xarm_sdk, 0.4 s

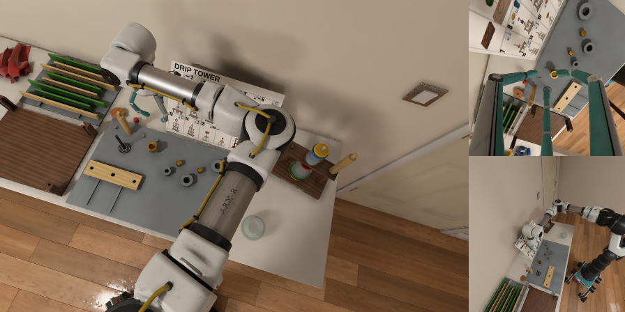R 495 -526 237, -1 0 -100, -47 88 0, 46, tips 0 -30 199, 26 15 200, -26 15 199. Base. Camera 44 -344 1001, 20 -33 -92, -69 -72 10
arm.set_servo_cartesian([495.4, -526.2, 236.7, 179.8, -0.2, -151.8])
arm.set_gripper_position(226)
arm.move_thumb(0.0, -29.7, 199.5)
arm.move_index(25.6, 14.8, 199.6)
arm.move_middle(-25.8, 14.6, 199.2)
base.move(0.0, 0.0, 0.0)

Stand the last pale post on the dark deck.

arm.set_servo_cartesian([596.0, -460.8, 209.9, 180.1, 0.0, -141.2])
arm.set_gripper_position(225)
arm.move_thumb(0.0, -29.8, 199.5)
arm.move_index(25.6, 14.7, 199.6)
arm.move_middle(-25.0, 14.3, 199.5)
base.move(-0.1, -0.1, 0.0)
